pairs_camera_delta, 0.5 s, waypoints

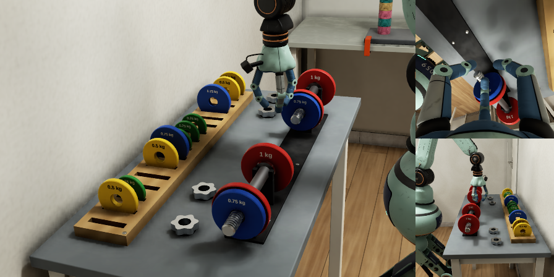R 167 -86 1365, 6 91 42, -11 -41 90, 36, tips 0 -26 146, 23 13 146, -23 13 146. Base. Camera 635, -6 -91 -42

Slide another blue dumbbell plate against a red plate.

position x=-76 y=+3 z=-16 rotation rx=-3.1 ry=-39.2 rz=-18.1 grip=+1 thumb thumb_x=+0 thumb_y=-1 thumb_z=+0 index index_x=+1 index_y=+0 index_z=+1 middle middle_x=+1 middle_y=-1 middle_z=+0 | base forward=+0 left=+0 turn_left=+0.0
